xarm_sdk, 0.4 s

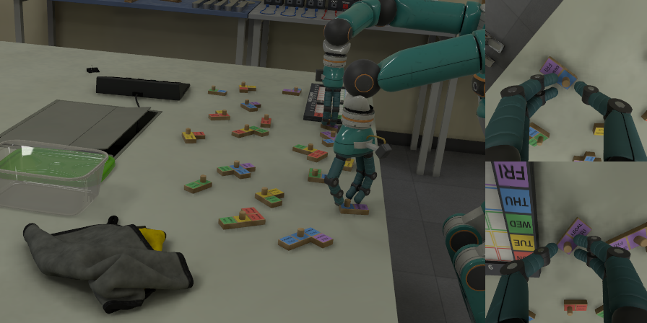R 547 19 28, -1 0 -100, -8 100 0, 22, tips 0 -20 145, 12 19 147, -12 19 146. L 514 553 33, 0 0 -100, 74 68 0, 23, tips 0 21 145, 12 -19 146, -12 -19 146. Base. Camera 615 1740 539, 9 -93 -36, -99 -12 7
right.set_servo_cartesian([546.6, 19.2, 27.7, 180.0, -0.4, -175.3])
right.set_gripper_position(149)
right.move_thumb(0.0, -20.4, 145.2)
right.move_index(11.5, 18.6, 146.7)
right.move_middle(-11.5, 19.0, 146.3)
left.set_servo_cartesian([513.6, 553.4, 32.8, 180.0, -0.1, 132.7])
left.set_gripper_position(153)
left.move_thumb(0.0, 20.5, 145.4)
left.move_index(11.5, -19.3, 146.4)
left.move_middle(-11.5, -19.3, 146.4)
base.move(0.0, 0.0, 0.0)

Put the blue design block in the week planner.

right.set_servo_cartesian([546.7, 19.2, 27.0, 180.0, -0.4, -175.3])
right.set_gripper_position(151)
right.move_thumb(0.0, -20.3, 145.2)
right.move_index(11.5, 19.7, 147.3)
right.move_middle(-11.5, 19.1, 146.2)
left.set_servo_cartesian([514.2, 554.0, 26.4, 180.3, -0.4, 133.0])
left.set_gripper_position(152)
left.move_thumb(0.0, 21.1, 145.4)
left.move_index(11.5, -19.4, 146.3)
left.move_middle(-11.5, -19.4, 146.3)
